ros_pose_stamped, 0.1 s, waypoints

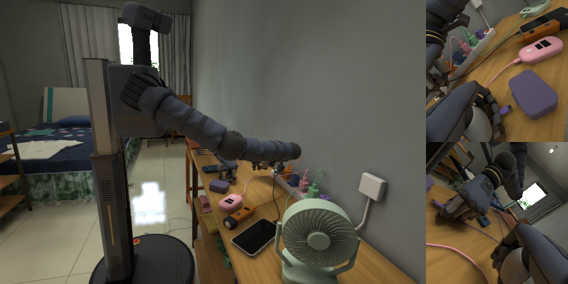R 544 -59 49, -6 45 -89, -56 73 40, 0, tips 21 44 80, 17 48 125, 7 44 74, -10 40 66, -21 35 61. L 400 -95 0, -7 -12 -99, -80 60 -1, 0, tips 18 -38 106, 20 -51 108, 7 -45 63, -10 -43 56, -22 -42 51. Base. Camera 182 -942 442, 17 95 -28, 99 -17 3
right_pose: {position: {x: 0.5440, y: -0.0588, z: 0.0492}, orientation: {x: -0.291, y: 0.928, z: 0.228, w: 0.041}}
right_gripper: {position: 0.0000}
right_thumb: {thumb_x: 0.0214, thumb_y: 0.0443, thumb_z: 0.0804}
right_index: {index_x: 0.0172, index_y: 0.0480, index_z: 0.1246}
right_middle: {middle_x: 0.0066, middle_y: 0.0440, middle_z: 0.0739}
right_ring: {ring_x: -0.0103, ring_y: 0.0401, ring_z: 0.0663}
right_little: {little_x: -0.0209, little_y: 0.0346, little_z: 0.0611}
left_pose: {position: {x: 0.4002, y: -0.0949, z: 0.0000}, orientation: {x: 0.448, y: -0.891, z: 0.037, w: 0.057}}
left_gripper: {position: 0.0000}
left_thumb: {thumb_x: 0.0180, thumb_y: -0.0375, thumb_z: 0.1062}
left_index: {index_x: 0.0197, index_y: -0.0513, index_z: 0.1077}
left_middle: {middle_x: 0.0065, middle_y: -0.0448, middle_z: 0.0629}
left_ring: {ring_x: -0.0097, ring_y: -0.0430, ring_z: 0.0559}
left_little: {little_x: -0.0219, little_y: -0.0416, little_z: 0.0511}
base: {forward: 0.0000, left: 0.0000, turn_left: 0.000}

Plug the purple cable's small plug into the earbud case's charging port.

right_pose: {position: {x: 0.5439, y: -0.0586, z: 0.0493}, orientation: {x: -0.291, y: 0.928, z: 0.228, w: 0.041}}
right_thumb: {thumb_x: 0.0213, thumb_y: 0.0444, thumb_z: 0.0803}
right_index: {index_x: 0.0176, index_y: 0.0484, index_z: 0.1244}
right_middle: {middle_x: 0.0066, middle_y: 0.0440, middle_z: 0.0738}
right_ring: {ring_x: -0.0104, ring_y: 0.0401, ring_z: 0.0663}
right_little: {little_x: -0.0207, little_y: 0.0345, little_z: 0.0610}
left_pose: {position: {x: 0.4005, y: -0.0945, z: -0.0018}, orientation: {x: 0.448, y: -0.892, z: 0.037, w: 0.057}}
left_gripper: {position: 0.0005}
left_thumb: {thumb_x: 0.0190, thumb_y: -0.0516, thumb_z: 0.0977}
left_index: {index_x: 0.0216, index_y: -0.0392, index_z: 0.0994}
left_middle: {middle_x: 0.0065, middle_y: -0.0443, middle_z: 0.0635}
left_ring: {ring_x: -0.0098, ring_y: -0.0424, ring_z: 0.0561}
left_little: {little_x: -0.0212, little_y: -0.0409, little_z: 0.0517}
